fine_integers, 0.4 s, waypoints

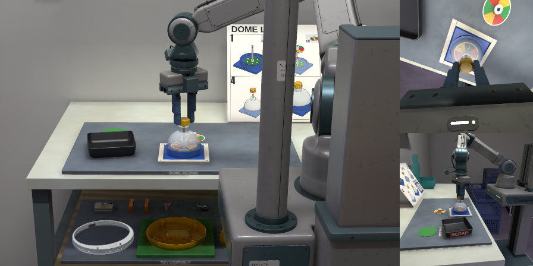R 472 281 110, 0 0 -100, 45 -89 0, 27. Base. Camera -1091 332 627, 94 -5 -33, -5 -100 1
47226,28108,11024,30541,7246,17,2714,0,0,0

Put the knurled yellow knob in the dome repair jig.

47271,28098,11206,27298,15498,39,0,2,2,-4
